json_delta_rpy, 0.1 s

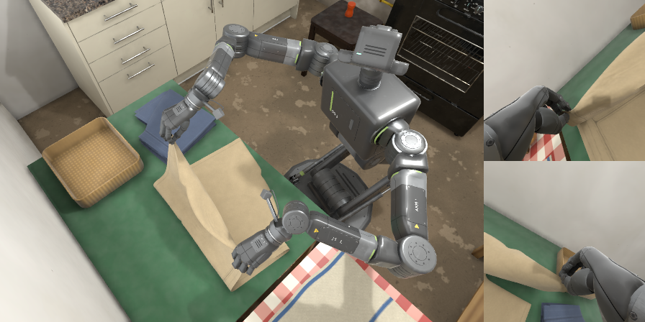R 668 -153 1006, 26 2 -97, 96 6 26, 0, tips 14 52 119, 19 57 125, 3 57 125, -12 52 122, -28 54 109. L 631 269 917, 24 2 -97, -97 -7 -24, 0, tips 16 -49 121, 25 -58 126, 4 -57 125, -12 -51 122, -27 -53 109. Base. Camera 748 507 1871, -23 -48 -85, -90 44 0

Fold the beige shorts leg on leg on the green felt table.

{"right": {"position": {"x": 0.0, "y": 0.7, "z": 0.1}}, "left": {"position": {"x": 0.0, "y": 0.6, "z": -0.2}}, "base": {"forward": -21.4, "left": 14.5, "turn_left": -1.4}}
